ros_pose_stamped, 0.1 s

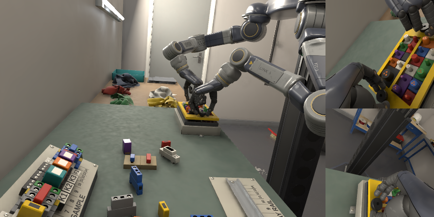R 356 -119 940, 0 0 -100, -90 44 0, 26, tips 15 26 124, 23 67 126, 6 67 125, -10 40 65, -22 39 59. L 358 81 938, 0 -1 -100, -90 44 0, 24, tips 16 -26 124, 23 -64 125, 6 -66 125, -10 -41 58, -22 -40 53. Base. Camera 589 899 1179, -9 -96 -28, -99 7 8
right_pose: {position: {x: 0.3556, y: -0.1189, z: 0.9395}, orientation: {x: 0.529, y: -0.848, z: -0.001, w: 0.001}}
right_gripper: {position: 0.0261}
right_thumb: {thumb_x: 0.0150, thumb_y: 0.0259, thumb_z: 0.1242}
right_index: {index_x: 0.0235, index_y: 0.0673, index_z: 0.1257}
right_middle: {middle_x: 0.0060, middle_y: 0.0667, middle_z: 0.1248}
right_ring: {ring_x: -0.0098, ring_y: 0.0397, ring_z: 0.0655}
right_little: {little_x: -0.0215, little_y: 0.0385, little_z: 0.0592}
left_pose: {position: {x: 0.3579, y: 0.0808, z: 0.9384}, orientation: {x: 0.527, y: -0.850, z: 0.002, w: 0.002}}
left_gripper: {position: 0.0240}
left_thumb: {thumb_x: 0.0158, thumb_y: -0.0261, thumb_z: 0.1242}
left_index: {index_x: 0.0233, index_y: -0.0639, index_z: 0.1253}
left_middle: {middle_x: 0.0062, middle_y: -0.0664, middle_z: 0.1248}
left_ring: {ring_x: -0.0098, ring_y: -0.0414, ring_z: 0.0577}
left_little: {little_x: -0.0220, little_y: -0.0403, little_z: 0.0526}
base: {forward: 0.0000, left: 0.0000, turn_left: 0.000}

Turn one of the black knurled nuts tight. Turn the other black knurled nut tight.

right_pose: {position: {x: 0.3559, y: -0.1193, z: 0.9391}, orientation: {x: 0.710, y: -0.705, z: 0.003, w: 0.002}}
right_gripper: {position: 0.0052}
right_thumb: {thumb_x: 0.0170, thumb_y: 0.0479, thumb_z: 0.1182}
right_index: {index_x: 0.0225, index_y: 0.0553, index_z: 0.1227}
right_middle: {middle_x: 0.0060, middle_y: 0.0577, middle_z: 0.1218}
right_ring: {ring_x: -0.0098, ring_y: 0.0407, ring_z: 0.0645}
right_little: {little_x: -0.0215, little_y: 0.0395, little_z: 0.0582}
left_pose: {position: {x: 0.3588, y: 0.0811, z: 0.9380}, orientation: {x: 0.711, y: -0.703, z: -0.002, w: 0.002}}
left_gripper: {position: 0.0000}
left_thumb: {thumb_x: 0.0188, thumb_y: -0.0581, thumb_z: 0.1122}
left_index: {index_x: 0.0213, index_y: -0.0489, index_z: 0.1193}
left_middle: {middle_x: 0.0052, middle_y: -0.0524, middle_z: 0.1188}
left_ring: {ring_x: -0.0098, ring_y: -0.0404, ring_z: 0.0627}
left_little: {little_x: -0.0210, little_y: -0.0393, little_z: 0.0566}
base: {forward: 0.0001, left: 0.0001, turn_left: 0.000}
